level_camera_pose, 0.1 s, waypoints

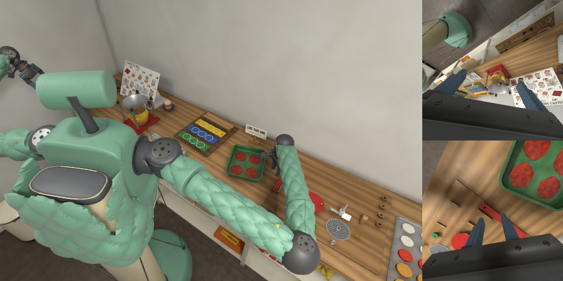R 332 948 734, 0 100 0, -28 0 96, 36. L -972 675 1156, 42 90 5, -12 0 99, 110. Base. Camera 1098, -1 70 71, 100 1 0
R583737433500600500472500596036 L257669539542590505488500599110 B500500500

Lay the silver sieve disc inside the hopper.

R603742417500600500470500595036 L257669539542591505488500599110
